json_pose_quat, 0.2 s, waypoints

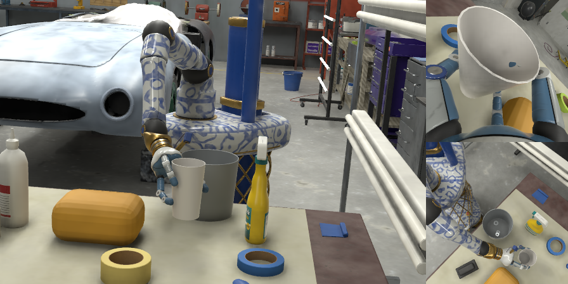R 531 535 885, 30 88 -38, 95 -31 1, 75, tips 0 -69 147, 27 17 148, -30 18 150. Camera 1453 1730 1380, -63 -74 -24, -77 64 6
{"arm": {"position": [0.531, 0.535, 0.885], "rotation": [0.324, -0.671, -0.488, -0.456], "gripper": 0.075, "thumb": [0.000, -0.069, 0.147], "index": [0.027, 0.017, 0.148], "middle": [-0.030, 0.018, 0.150]}}

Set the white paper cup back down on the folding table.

{"arm": {"position": [0.539, 0.544, 0.848], "rotation": [0.322, -0.673, -0.484, -0.457], "gripper": 0.059, "thumb": [0.000, -0.065, 0.148], "index": [0.026, 0.015, 0.147], "middle": [-0.028, 0.015, 0.149]}}
